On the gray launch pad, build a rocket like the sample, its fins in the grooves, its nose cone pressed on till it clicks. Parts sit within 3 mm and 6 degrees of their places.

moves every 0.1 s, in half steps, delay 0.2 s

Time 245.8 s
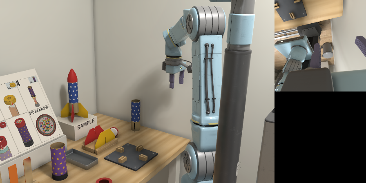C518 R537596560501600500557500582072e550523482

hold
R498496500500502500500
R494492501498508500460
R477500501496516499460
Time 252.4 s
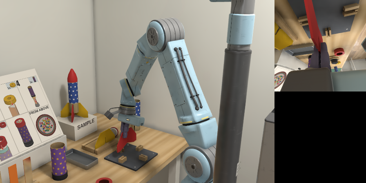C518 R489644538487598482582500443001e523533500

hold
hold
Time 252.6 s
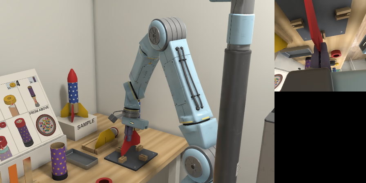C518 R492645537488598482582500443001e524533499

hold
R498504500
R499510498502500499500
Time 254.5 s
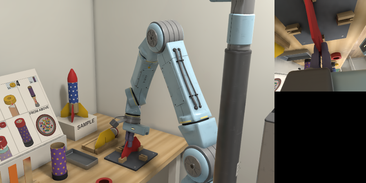C518 R491652536486597478582500443015e522536505

R500498500
hold
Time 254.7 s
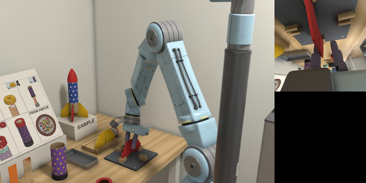C518 R491652536486597479583500444022e522536505

hold
hold
R498484501
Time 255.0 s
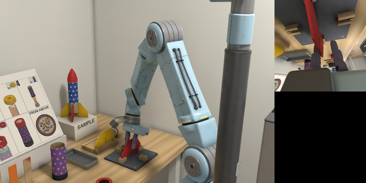C518 R491652536486597479583500444022e522536505

R495466503
R495456503
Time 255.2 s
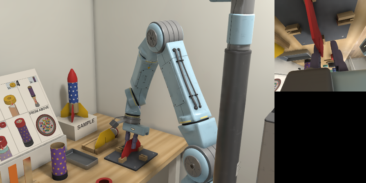C518 R491650537486597479583500444022e522535504

R491454504
R471470518
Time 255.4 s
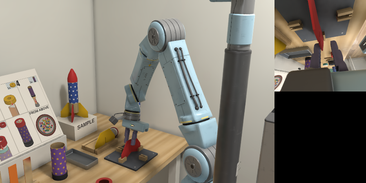C518 R491645537486597479583500444022e524533501

R449488535
R427498551e465528535
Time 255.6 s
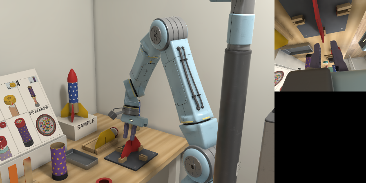C518 R486641540486597479582500443022e524533500

R417498557
R412498560
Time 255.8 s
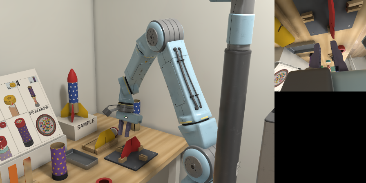C518 R480641544486597479583499444022e520536503

R418498555
R437496543
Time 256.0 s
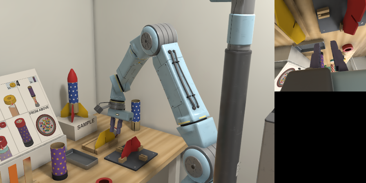C518 R471641551486597479583499444022e515541508

R459498527
R481500512
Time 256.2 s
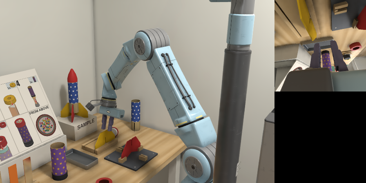C518 R463641556486597479582499443022e510545511

hold
hold
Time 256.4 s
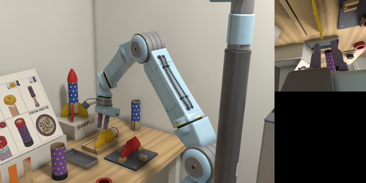C518 R461641557486597479582499443022e509546512

hold
hold
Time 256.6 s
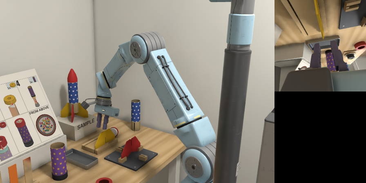C518 R461641557486597479582499443022e509546512

R504514501
R506528499
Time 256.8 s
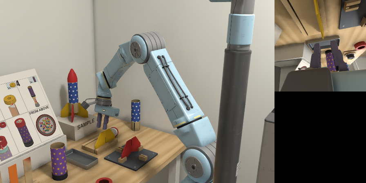C518 R461641557486597479582500443022e509546512

R504538499500502500500
R505540497
